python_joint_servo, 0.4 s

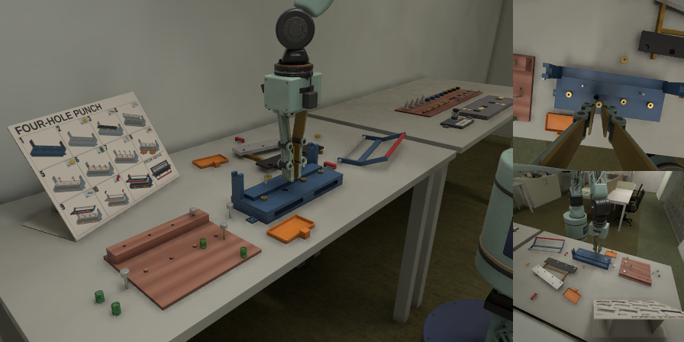R joints 48 33 116 0 32 42, 476 -496 92, -1 1 -100, -100 0 1, 14. Torso joints 37. Base. Camera 1211 102 486, -66 -65 -39, -70 71 0
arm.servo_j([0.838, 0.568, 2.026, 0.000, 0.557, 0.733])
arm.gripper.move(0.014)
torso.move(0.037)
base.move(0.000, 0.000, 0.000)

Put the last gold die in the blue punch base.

arm.servo_j([0.838, 0.590, 2.011, 0.001, 0.543, 0.733])
arm.gripper.move(0.011)
